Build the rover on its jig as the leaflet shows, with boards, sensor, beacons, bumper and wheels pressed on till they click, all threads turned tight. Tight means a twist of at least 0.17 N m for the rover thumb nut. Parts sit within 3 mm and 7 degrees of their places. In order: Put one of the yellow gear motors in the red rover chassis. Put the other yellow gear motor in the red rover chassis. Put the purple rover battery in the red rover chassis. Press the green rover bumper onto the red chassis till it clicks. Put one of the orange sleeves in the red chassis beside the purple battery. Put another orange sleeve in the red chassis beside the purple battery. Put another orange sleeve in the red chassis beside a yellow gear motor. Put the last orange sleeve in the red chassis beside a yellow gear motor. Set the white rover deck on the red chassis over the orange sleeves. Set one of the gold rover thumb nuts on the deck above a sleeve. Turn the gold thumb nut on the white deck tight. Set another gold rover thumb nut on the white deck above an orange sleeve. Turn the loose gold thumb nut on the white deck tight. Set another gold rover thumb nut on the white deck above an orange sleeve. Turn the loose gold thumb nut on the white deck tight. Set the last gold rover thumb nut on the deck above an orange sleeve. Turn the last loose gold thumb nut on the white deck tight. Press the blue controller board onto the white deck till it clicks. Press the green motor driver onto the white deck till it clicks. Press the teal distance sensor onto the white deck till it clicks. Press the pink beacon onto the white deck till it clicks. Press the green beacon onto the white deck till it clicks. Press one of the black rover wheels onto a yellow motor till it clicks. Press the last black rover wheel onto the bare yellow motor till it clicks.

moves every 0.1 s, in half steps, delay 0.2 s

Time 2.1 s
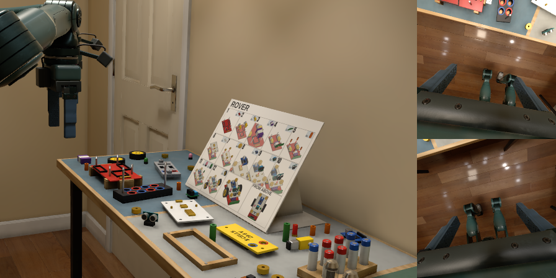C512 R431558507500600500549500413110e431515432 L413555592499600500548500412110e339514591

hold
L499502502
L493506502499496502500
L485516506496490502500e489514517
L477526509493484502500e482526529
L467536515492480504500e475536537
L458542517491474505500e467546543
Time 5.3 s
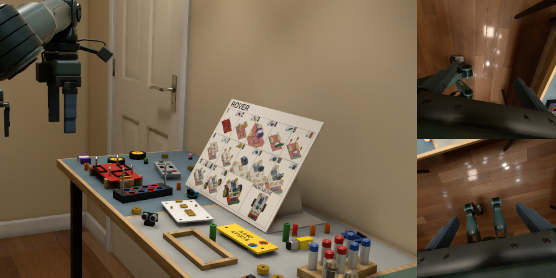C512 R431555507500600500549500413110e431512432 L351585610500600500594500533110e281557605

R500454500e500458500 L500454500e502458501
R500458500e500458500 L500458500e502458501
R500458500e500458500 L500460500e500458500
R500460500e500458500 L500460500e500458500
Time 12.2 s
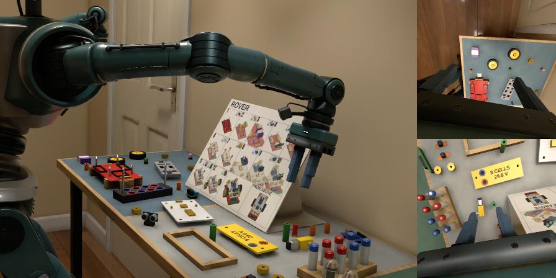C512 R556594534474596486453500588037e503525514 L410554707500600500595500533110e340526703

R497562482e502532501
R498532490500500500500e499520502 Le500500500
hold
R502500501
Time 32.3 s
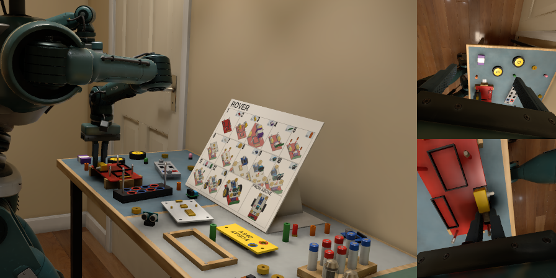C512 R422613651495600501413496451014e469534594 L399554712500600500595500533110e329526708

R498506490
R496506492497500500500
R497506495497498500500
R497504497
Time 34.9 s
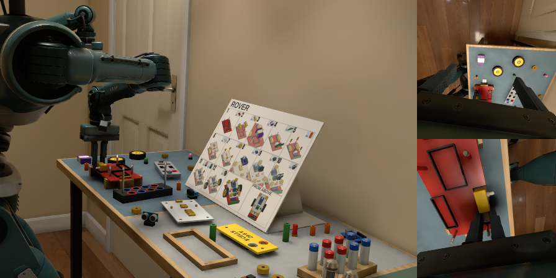C512 R422613650496600500414497449014e468534594 L399554712500600500595500533110e329526708

hold
R494504501
R495504503
R493504505
R493504505
R496504505
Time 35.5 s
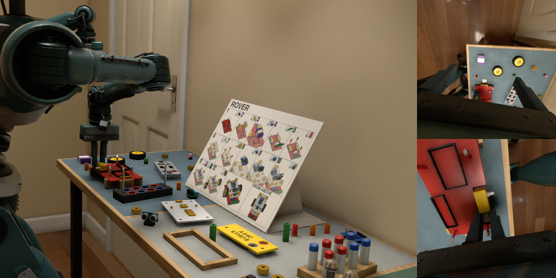C512 R421613651496600500414497449014e468534595 L399554711500600500595500533110e329526708

R496504505
R497504507
R498504509
R500504510
R500500500500500500500
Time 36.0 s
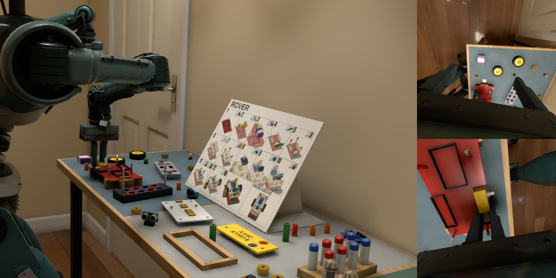C512 R421613651496600500414497449014e467535595 L399554711500600500595500532110e329526708

hold
hold
hold
hold
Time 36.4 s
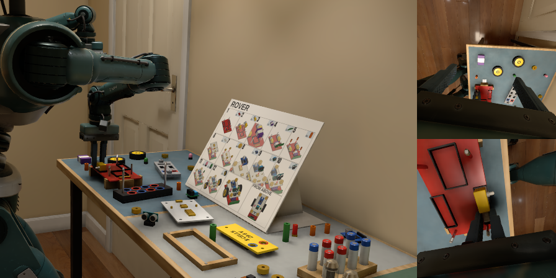C512 R421613651496600499414496449014e467534595 L399554712500600500595500533110e329526708

R499502502501504496500
R500506503502506494500
hold
R500504500501500498500
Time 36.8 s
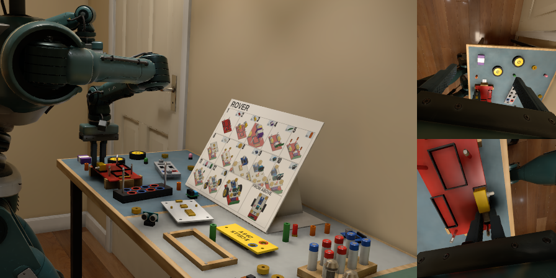C512 R421613651498600500413498450014e467534595 L399554712500600500595500533110e329526708

hold
hold
R500500500
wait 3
R500500500500500500510
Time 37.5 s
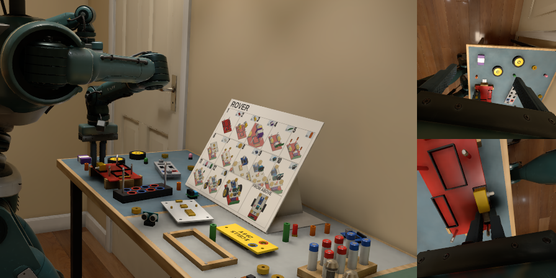C512 R421613651500600500413500451014e467534596 L399554712500600500595500533110e329526708

R500500500500500500508
hold
hold
hold
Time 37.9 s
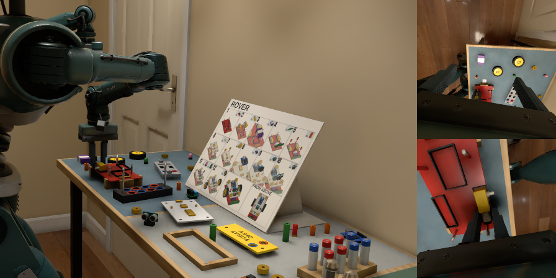C512 R421613651500600501413500451022e467534596 L399554712500600500595500533110e329526708

R500488500
R500474500
R500466500
R500466500
R502478501
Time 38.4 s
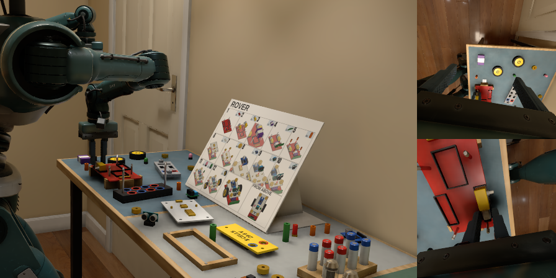C512 R421611651500600501413500451022e467532595 L399554712500600500595500533110e329526708

hold
R500500500
hold
R498500499 L501500498500500500460
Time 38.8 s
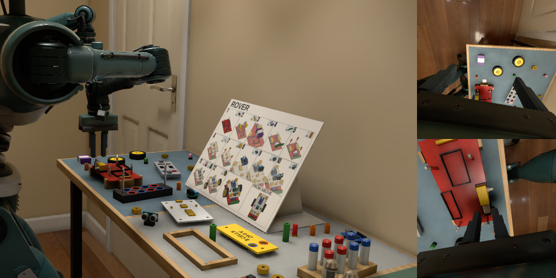C512 R421606651500600501413500451022e468530595 L399554712500600500595500533110e329526708

R500476500 L520508491496496499460
R500444500 L548520479493492497460
R500410500 L578534467488488496460
R500388500 L599542459484486495460
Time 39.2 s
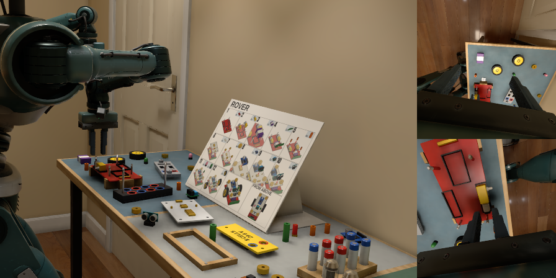C512 R421602651500600500413500451022e468529595 L402555710501600498594500534091e330526708

R501376498 L609544454483484492460
R503374493500502500500 L612546454482482491500
R515386469500510500500 L612546454482482491500
R532406441499518502500 L613546455483482489500e582500510
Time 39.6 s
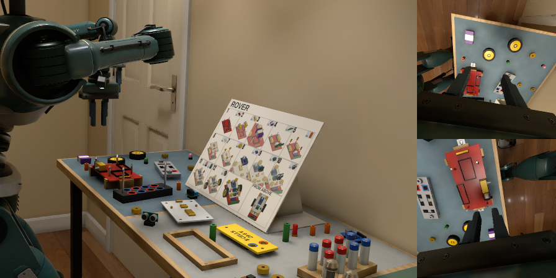C512 R422578651500600501413500451022e469517593 L423564701506599487590500544055e344523713

R546440414499526502500 L614544454484482487500e582500504
R554472395500534500500 L614544454484482487500
R558492387498536499500 L614544454483484486500
R560500387497536500500 L615544456483484486500
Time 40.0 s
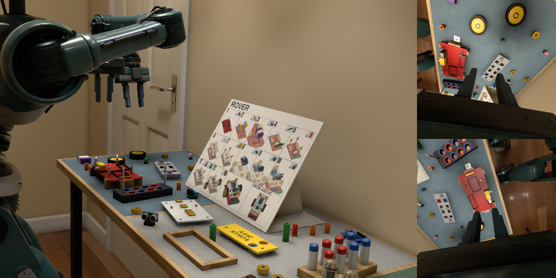C512 R429561636500600501407500465022e476506581 L447574692515596476583500556037e362523715

R562502385499536502500 L615544456486482486500
R560502384499536502500 L615544456486482486500
R560504384497536500500 L615544456486482486500
R559504386497536500500 L614544458487482484500e583530467
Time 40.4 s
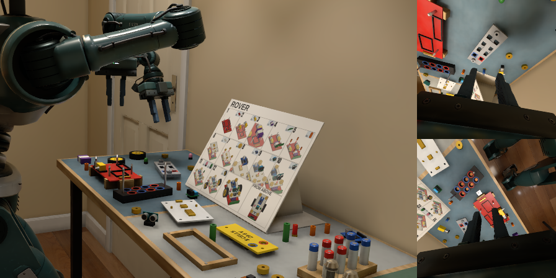C512 R442560612500600502400500491022e488505556 L472584682527591468575501566037e381527713

R559502386497536500500 L615544459488482483500
R560502384498536499500e477520343 L614544458488482483500
R560502384500536500500e457526342 L597558465488484486500
R560502384499536502500e441536350 L574572475492488488500
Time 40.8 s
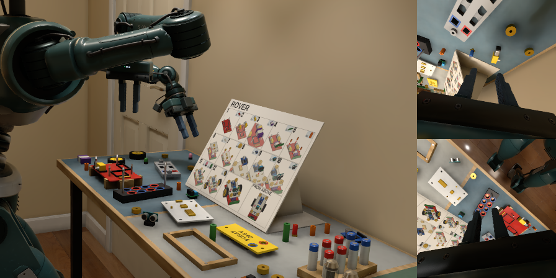C512 R455560587500600501401500517022e490508525 L496593672540584463567501575037e398535706

R562502385497536500500e428542360 L544572487496492492500
R562504385497534500500 L519560495
R560502384497534500500 L506536502
R560502384499536502500 L502514501
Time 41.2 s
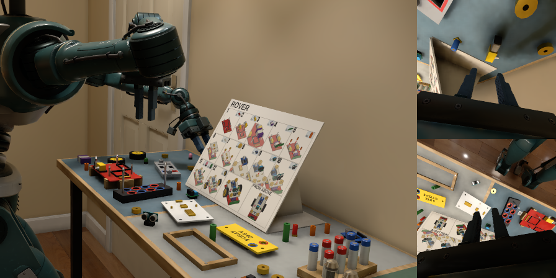C512 R468560563500600501409500542022e479515492 L509608667548579462561501579037e410545696

R560502384500536500500
R560504384498536499500
R557516392497534500500
R551532405497530500500
